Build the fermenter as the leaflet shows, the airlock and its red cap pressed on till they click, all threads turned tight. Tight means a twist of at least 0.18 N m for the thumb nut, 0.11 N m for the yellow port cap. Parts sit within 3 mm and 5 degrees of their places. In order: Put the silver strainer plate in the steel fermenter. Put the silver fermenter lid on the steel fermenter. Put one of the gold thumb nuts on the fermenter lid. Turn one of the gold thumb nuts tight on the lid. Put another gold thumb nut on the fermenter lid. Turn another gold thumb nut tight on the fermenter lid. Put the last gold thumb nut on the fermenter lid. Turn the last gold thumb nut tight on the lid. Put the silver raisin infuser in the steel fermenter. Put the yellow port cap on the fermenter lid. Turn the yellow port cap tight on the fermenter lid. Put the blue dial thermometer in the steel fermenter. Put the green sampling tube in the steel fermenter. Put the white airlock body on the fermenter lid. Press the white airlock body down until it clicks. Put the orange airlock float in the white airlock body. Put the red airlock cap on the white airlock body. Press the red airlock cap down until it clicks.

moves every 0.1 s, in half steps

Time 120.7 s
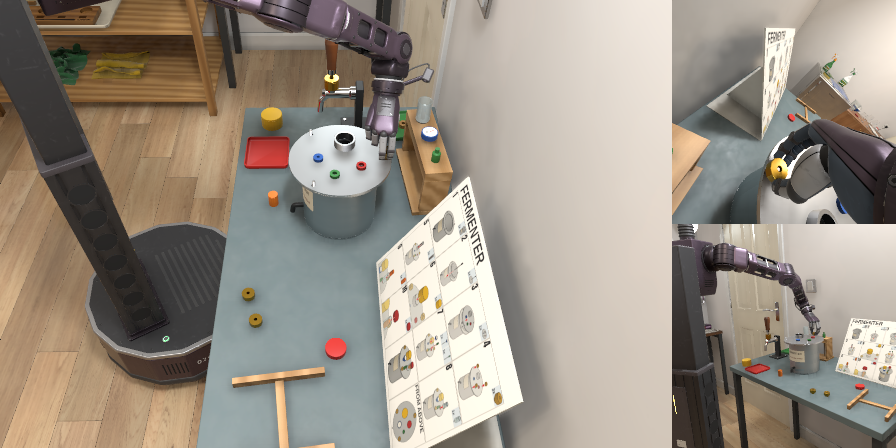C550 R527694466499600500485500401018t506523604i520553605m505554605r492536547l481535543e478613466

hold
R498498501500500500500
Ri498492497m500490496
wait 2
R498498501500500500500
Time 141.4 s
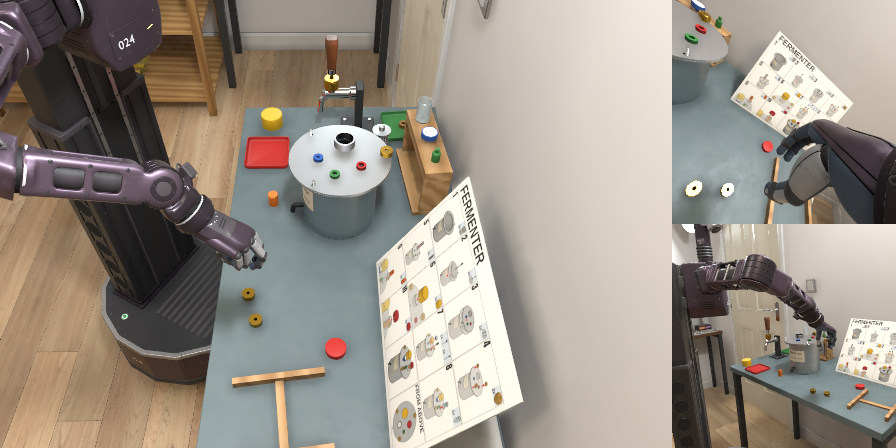C550 R460689389500600500599500484034t512516604i520563605m506563605r492534555l482533550e379614378

R501548502e498550501
R501548502e498550501
R499552503e500552500
R499548503e498550501
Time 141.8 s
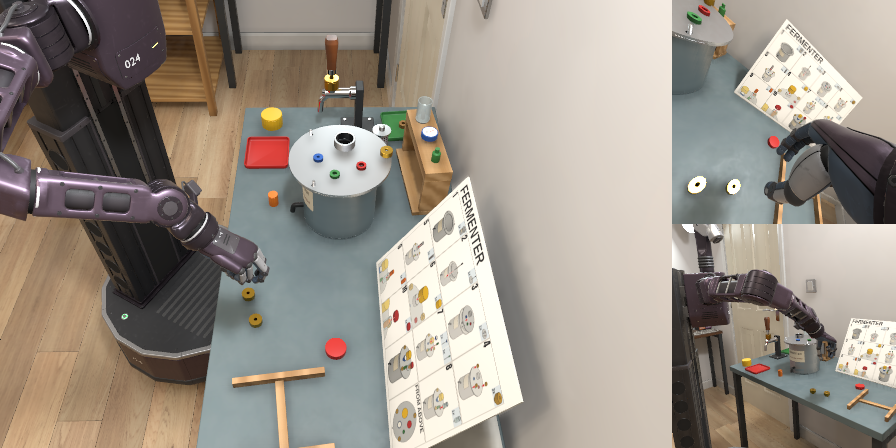C550 R460699389500600500599500484034t512516604i520563605m506563605r492534555l482533550e379624378

R499550503e500550500
R501544502e498546501
R499548503e500548500
R501544502e498546501
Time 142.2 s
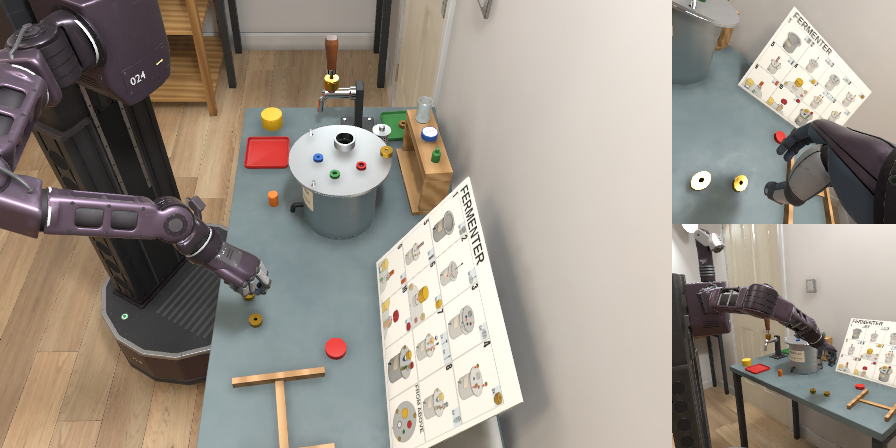C550 R460709389500600500599500484034t512516604i520563605m506563605r492534555l482533550e379634378

R499548503e498550501
R501546502e498550501
R499548503e498550501
R499550503e500550500
